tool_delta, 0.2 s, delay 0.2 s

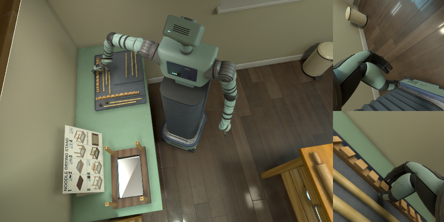R -687 1472 1040, -24 97 -4, -96 -25 -14, 25, tips 13 20 104, 18 58 105, 3 58 105. L 365 1745 624, -39 92 10, -80 -28 -53, 30, tips 13 -18 104, 17 -61 105, 3 -60 105. Base. Camera 2300, -6 91 41, 100 6 0

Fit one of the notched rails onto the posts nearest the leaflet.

R500490503496500500501t500500500i500500500m500500500 L500500500500500500499t500500500 B500500500
